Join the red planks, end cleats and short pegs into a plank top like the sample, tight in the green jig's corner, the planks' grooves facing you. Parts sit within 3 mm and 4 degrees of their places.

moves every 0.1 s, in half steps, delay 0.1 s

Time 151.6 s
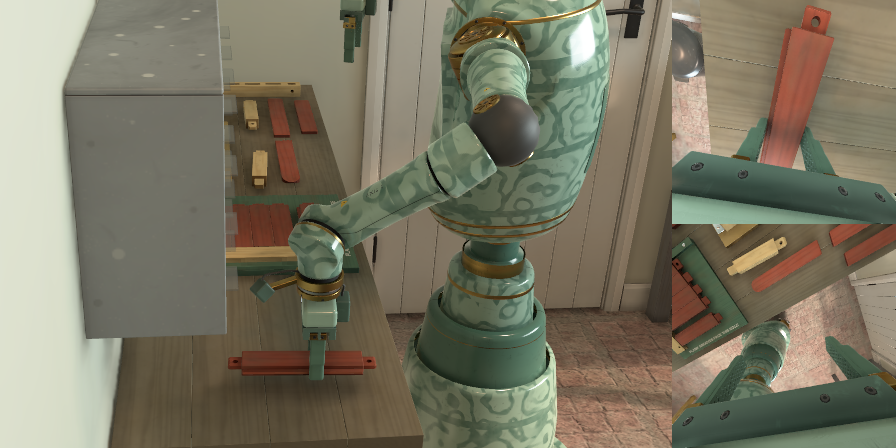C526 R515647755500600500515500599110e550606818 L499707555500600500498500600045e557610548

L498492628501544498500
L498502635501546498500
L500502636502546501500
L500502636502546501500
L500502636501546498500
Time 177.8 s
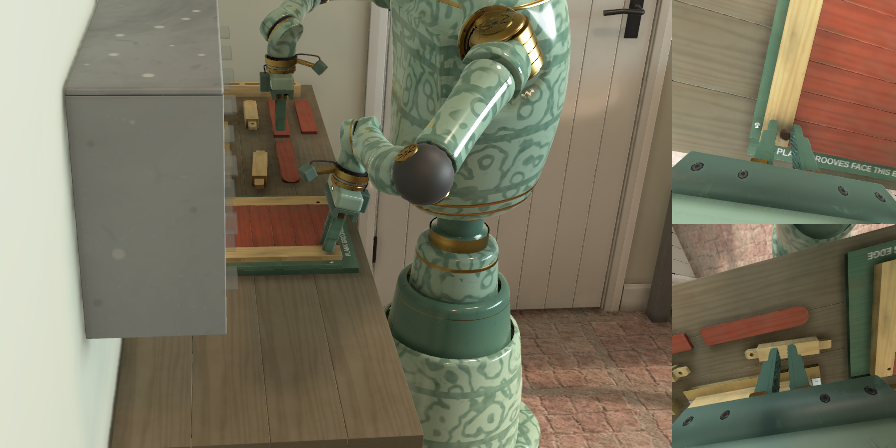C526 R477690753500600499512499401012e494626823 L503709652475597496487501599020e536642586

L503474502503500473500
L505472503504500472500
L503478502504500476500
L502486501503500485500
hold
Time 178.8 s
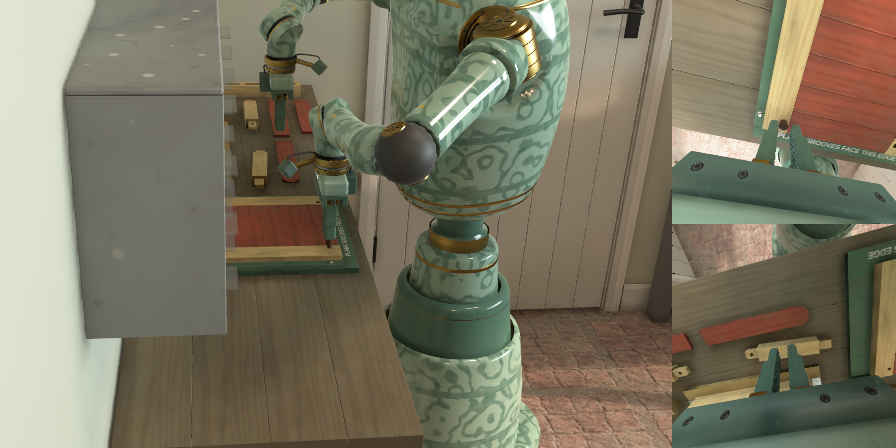C526 R477690753500600499512499401012e495626823 L504704652500600499488501599002e529635587

hold
L500502500
L501510498
L503516499
L502518501
L500526500
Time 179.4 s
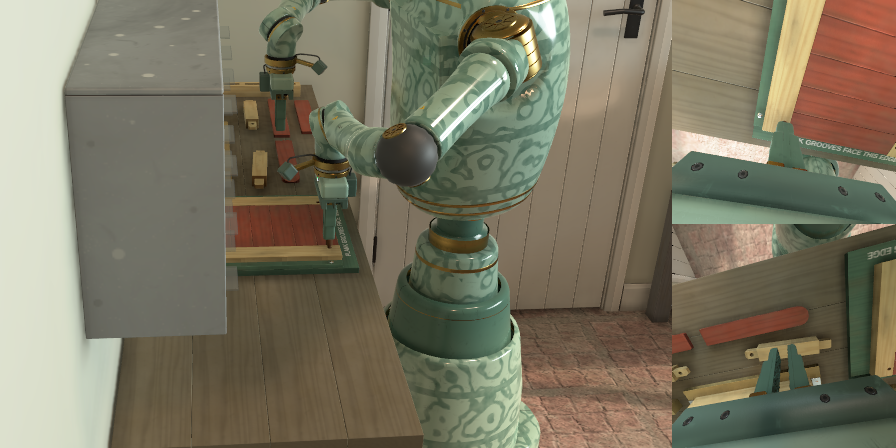C526 R477690753500600499512499401012e495626823 L504705652500600500488500599000e530635587

L499528497
L501524498
hold
hold
hold
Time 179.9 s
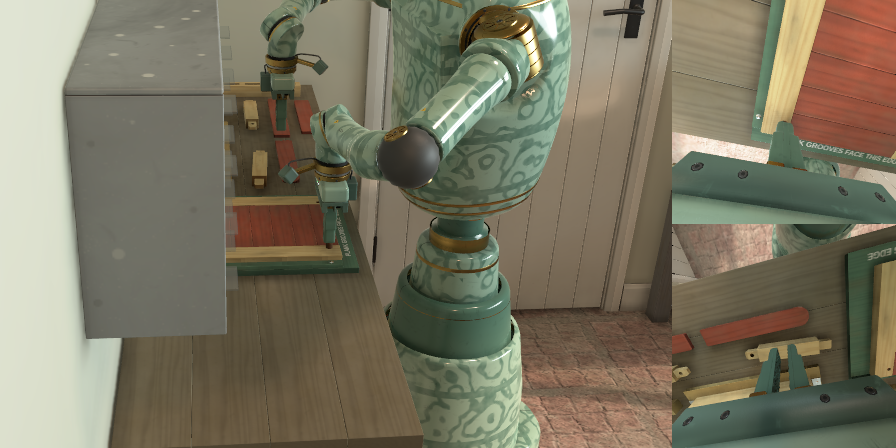C526 R477690753500600499512499401012e495626823 L504707652499600499488500599000e530637587

L501508498
L498494499
L491478499
L475468502499500504510
L437478504499500509508
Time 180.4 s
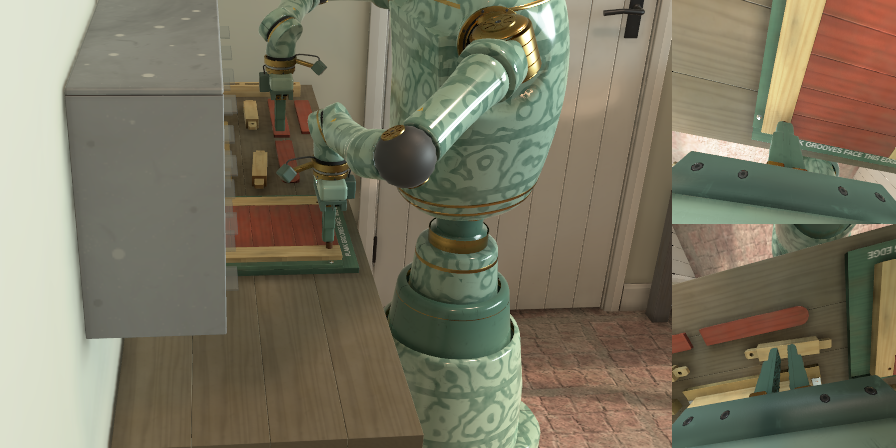C526 R477690753500600499512499401012e494626823 L503705652500600499487501599000e529635587

L399496505498500511505
L379504507500500512500
L374506506500502512506
L374504506498500513500
L374504506497500515505
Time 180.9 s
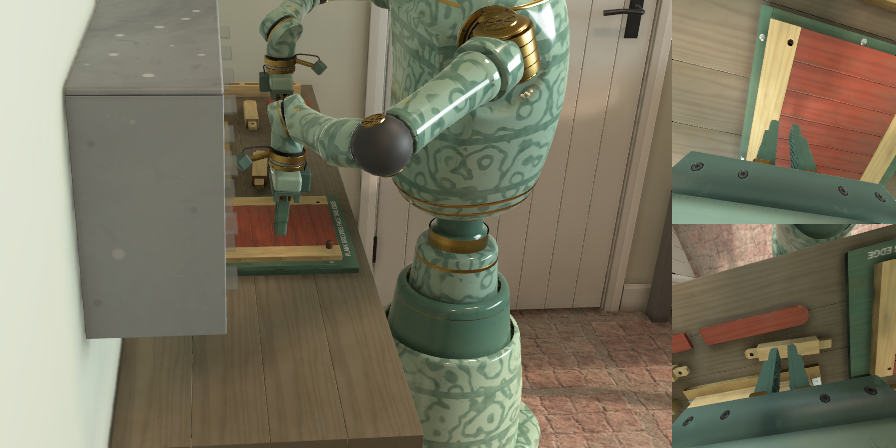C526 R477690753500600499512499401012e494626823 L478703654492600499488500599016e520635595

L374504506499500516500
L374504506499500516504
L374504506497500515500
L381504506498500513503
L404502504498500513500
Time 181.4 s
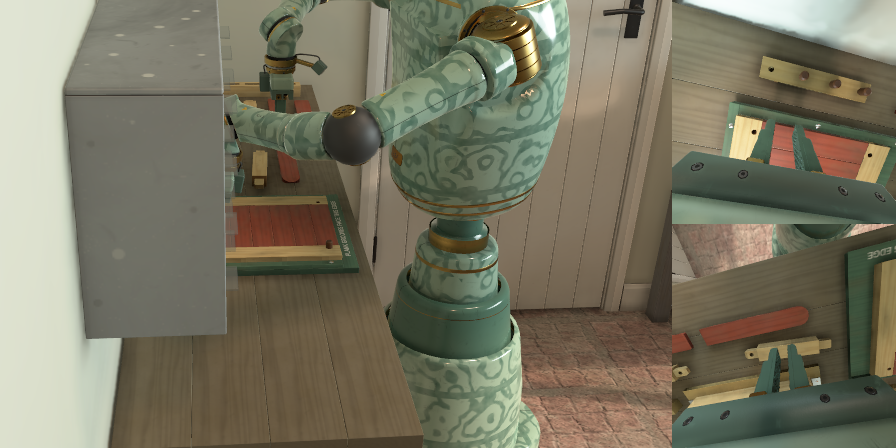C526 R477690753500600499512499401012e494626823 L444705656481598497488500599025e509637612

L434502502
L466500501498502506500
hold
L498498499501500503500
hold
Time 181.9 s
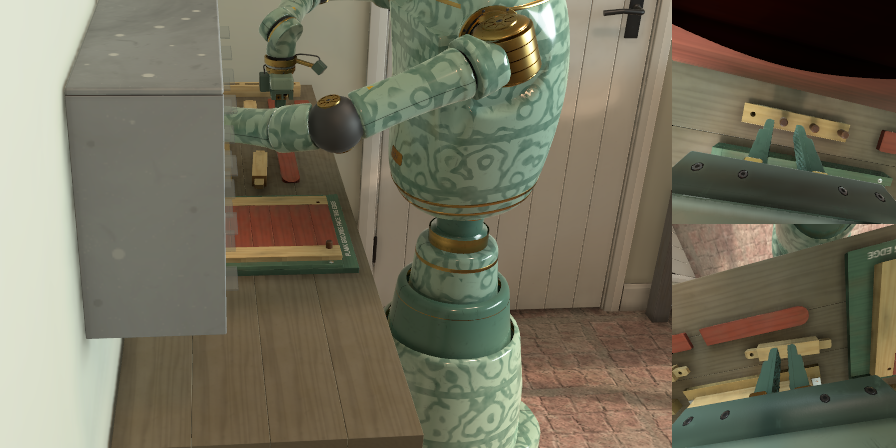C526 R477690753500600499512499401012e494626823 L429705657475597497489500599028e504638623

hold
hold
L497516501
L494534498
L491540499
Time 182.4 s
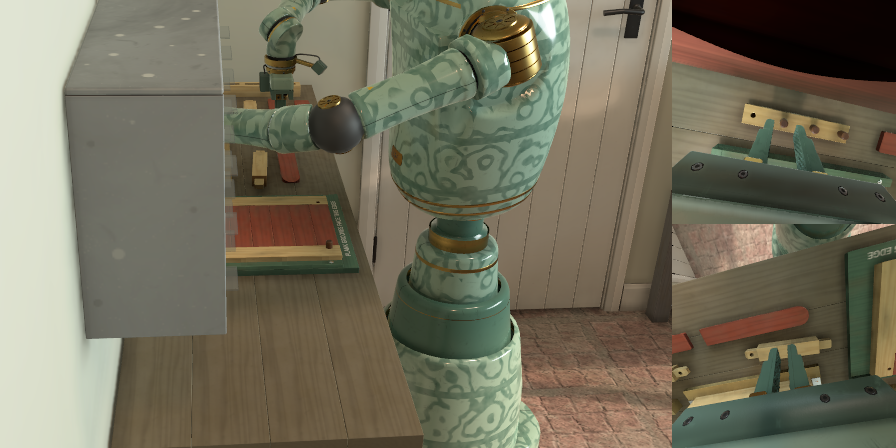C526 R477690753500600499512499401012e495626823 L429706657474597497488500599028e504638624

L491532499
L496516499
L500504500499500502472
hold
hold
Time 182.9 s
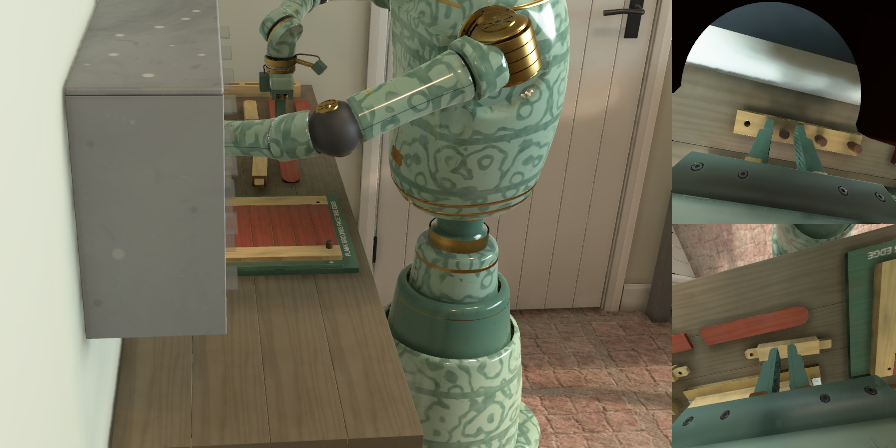C526 R477690753500600499512499401012e494626823 L427713657474597497488500599017e504641628

hold
hold
L501490498
L501480498
L500470500
L504460498
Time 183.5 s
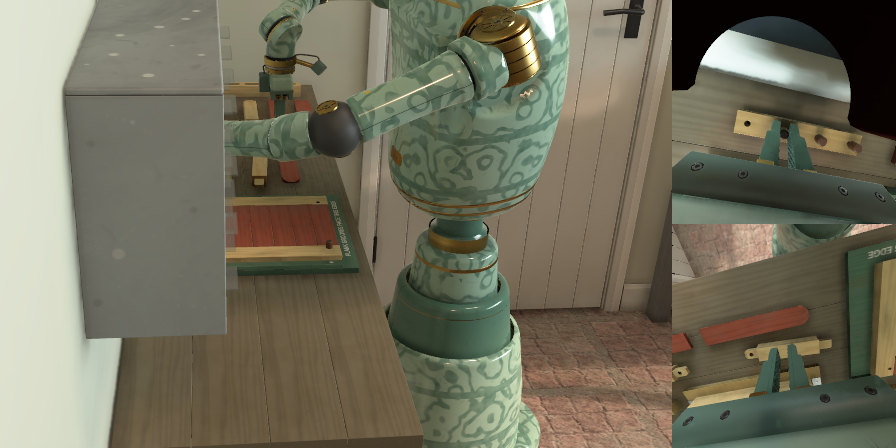C526 R477690753500600499512499401012e494626823 L427713657474597497488500599012e504641627

L527446489
L556452479
L590480465501500498500e543490401
L609506457e558496397
L602512461
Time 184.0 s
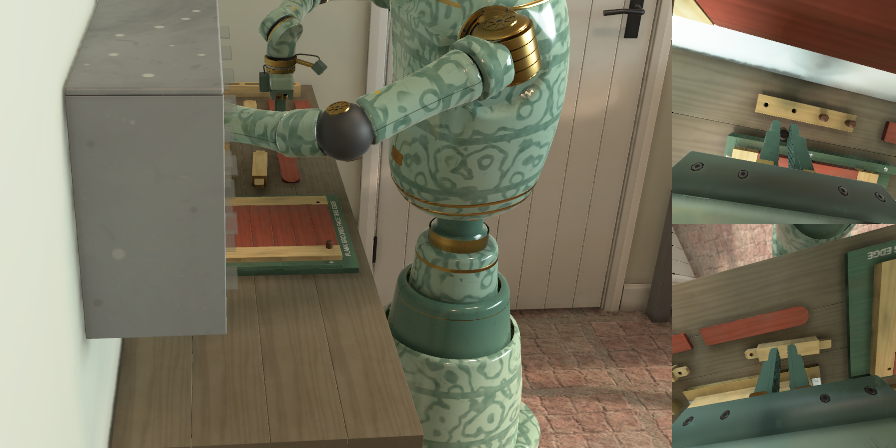C526 R477690753500600499512499401012e495626823 L437702652473596496488500599012e509637612

L575508473
L540504486
hold
hold
L502500501
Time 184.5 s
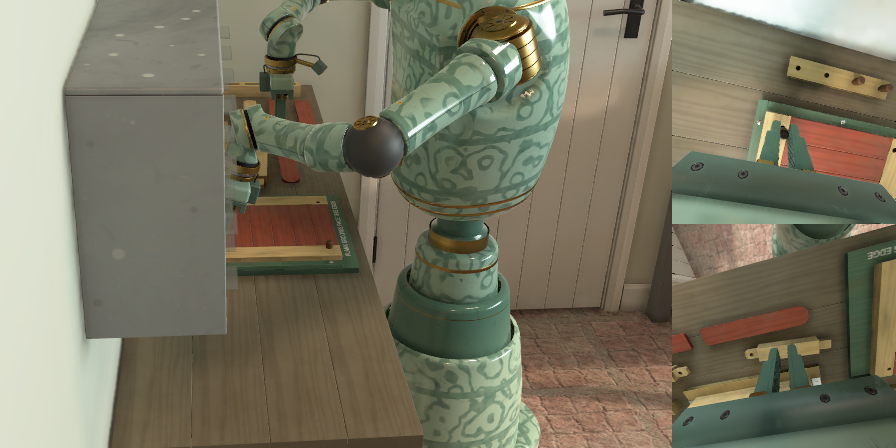C526 R477690753500600499512499401012e495626824 L453704646474596497488500599012e518637598

hold
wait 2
L502504501
L504510501
L502512501
L497512498
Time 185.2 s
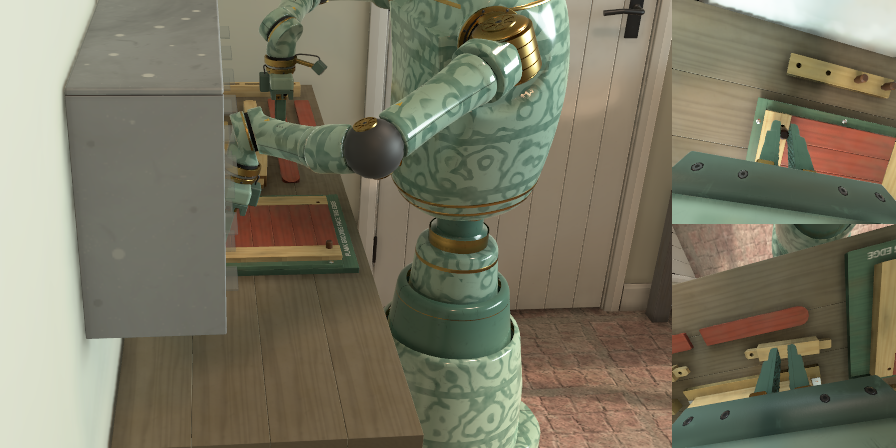C526 R477690753500600499512499401012e494626823 L454706646474597497488500599012e518638598

L497518498
L500524500
L500524500
L501520498
hold
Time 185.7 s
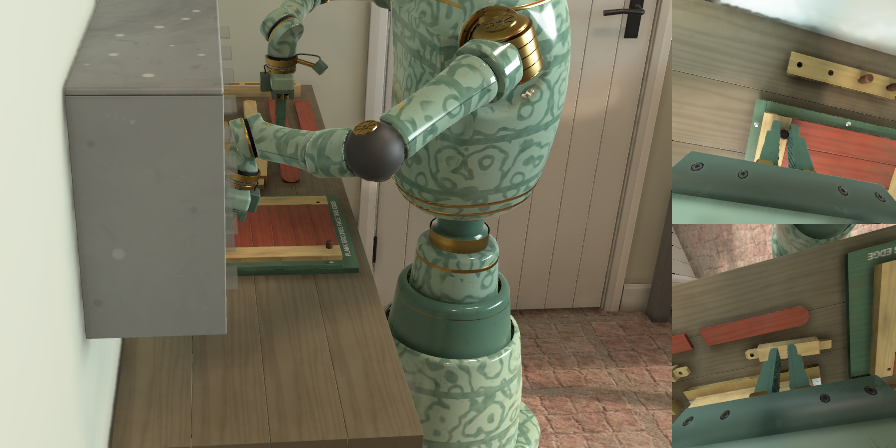C526 R477690753500600499512499401012e495626823 L453708646474596497488500599012e518639599

hold
L501514498501500498510
L501514498501500498508
L498504499
L500498500500500493500
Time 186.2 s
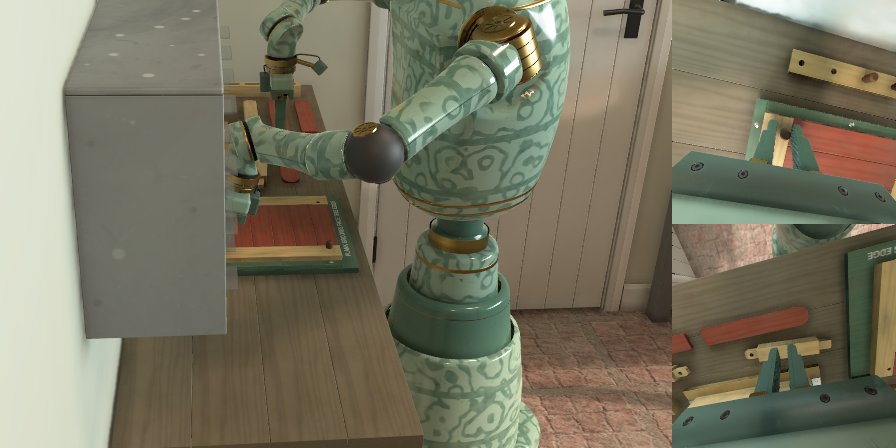C526 R477690753500600499512499401012e494626823 L454709646474597497488500599020e519640599

L502490501501500484500
L501480503504500476500
L503470502504500472500
L503472502503500473500
L503480502501500479500
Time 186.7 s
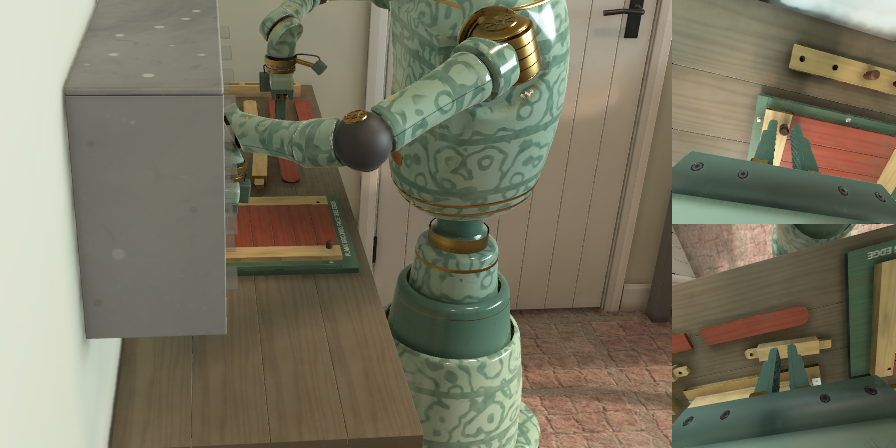C526 R477690753500600499512499401012e494626823 L454705646493600499488500599020e514636603

L504488501
L503494499499500497500
hold
L500500500500500500480
hold
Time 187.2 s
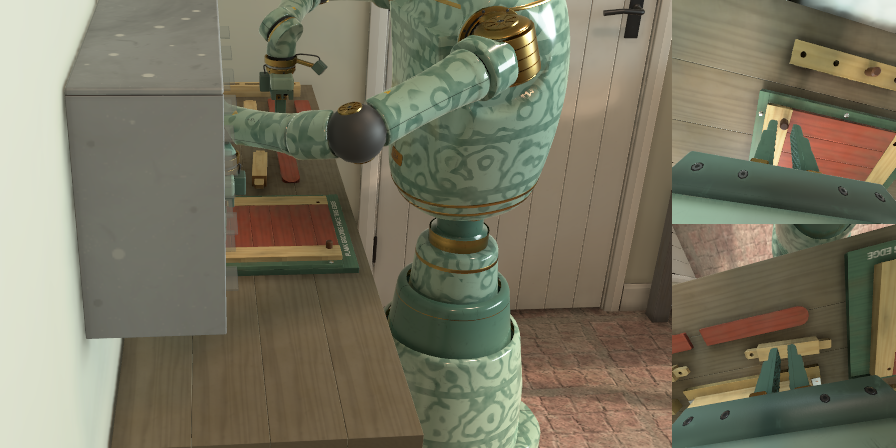C526 R477690753500600499512499401012e494626823 L454703646500600499488501599020e512634605

hold
hold
L500500500
L500508500
L502516501
L502520501
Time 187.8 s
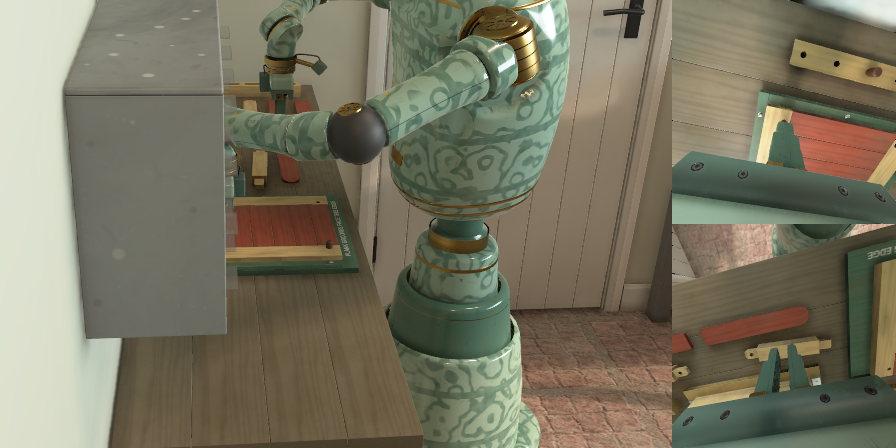C526 R477690753500600499512499401012e494626823 L454704646500600499488501599000e512635605

L503524499
L501532498
L501532498
L501526498
hold
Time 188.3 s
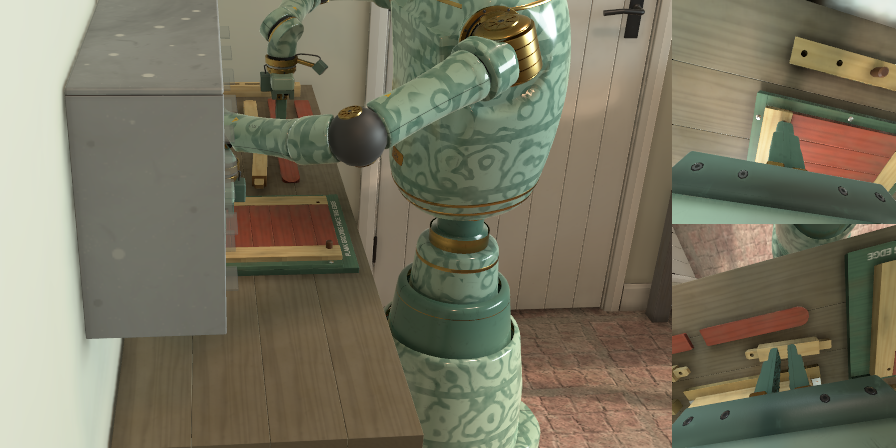C526 R477690753500600499512499401012e494626823 L454707646499600499488501599000e512636606

hold
L501508498
L500492500
L496478507
L487468520499500504510
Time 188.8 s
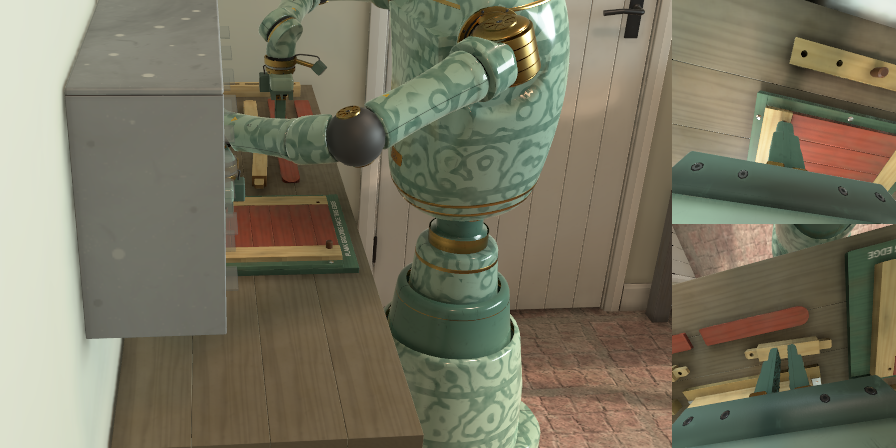C526 R477690753500600499512499401012e494626823 L454706646500600499488501599000e512636606

L466480549500500512500
L441498576499500516515
L428508592498500518500
L426508595499500521507
L427506593497500522500
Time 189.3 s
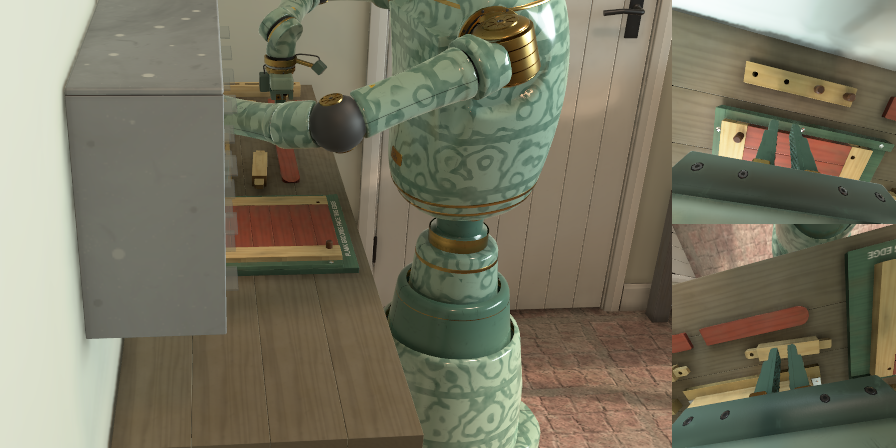C526 R477690753500600499512499401012e494626823 L441704663489599498488500599024e505636619

L432506587499502521504
L445506569499502516500
L461504549498500513500
L481502526
L495500508
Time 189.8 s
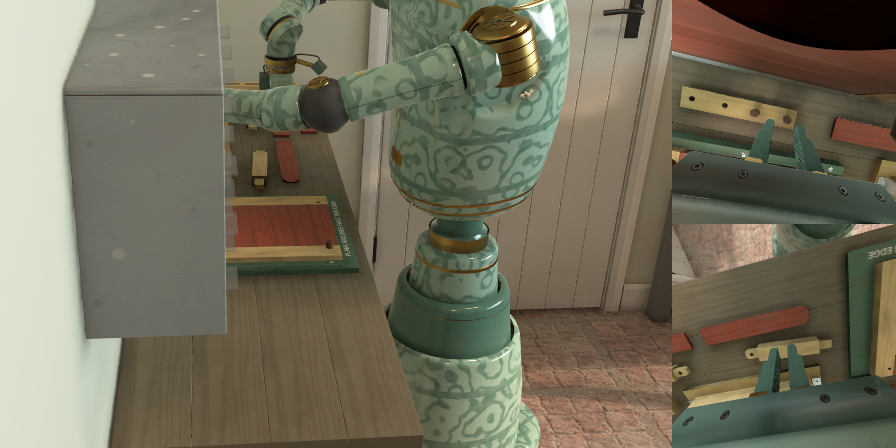C526 R477690753500600499512499401012e494626823 L427705682475597497488500599028e500637644

hold
hold
hold
L494516498
L488534497
